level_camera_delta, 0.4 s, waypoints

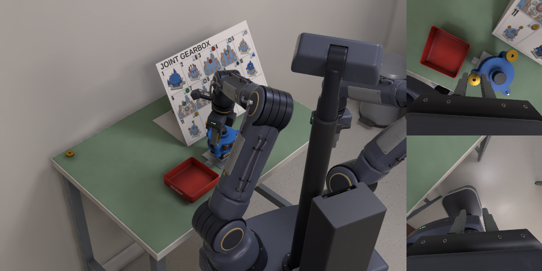R 377 1150 1276, 0 100 0, 99 0 15, 35. L 38 1152 1309, -13 99 5, 39 0 92, 27. Base. Camera 1282, 0 66 75, 100 0 0

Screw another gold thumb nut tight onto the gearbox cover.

R500500500 L506505499500500500473 B500500500
